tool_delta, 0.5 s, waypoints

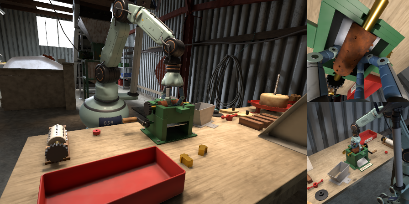R 90 172 690, 3 100 -4, 48 -5 -88, 36, tips 0 -53 146, 5 12 141, -5 12 140. Base. Camera 314, 1 22 97, 100 -5 0

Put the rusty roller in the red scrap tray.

R479520444500500500485t500547485i473476471m525476472 B500500500
